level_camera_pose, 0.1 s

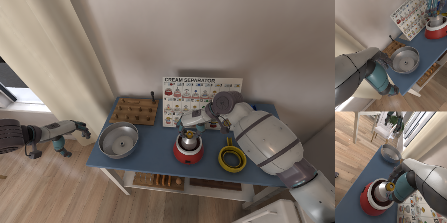R 68 646 407, -2 100 2, -97 -3 24, 34, tips 21 31 153, 34 85 155, 8 85 154. L -421 590 339, 0 100 0, -42 0 -91, 76, tips 21 -9 153, 34 -106 154, 9 -106 154. Base. Camera 810, -4 76 65, 100 6 0
R517661352498600502403497524034t500500500i500500500m500500500 L395647335500600500458500409076t500500500i500500500m500500500 B500500500

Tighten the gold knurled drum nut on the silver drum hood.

R517661352496600500400496498034m500501500 L395648335500600500458500409077
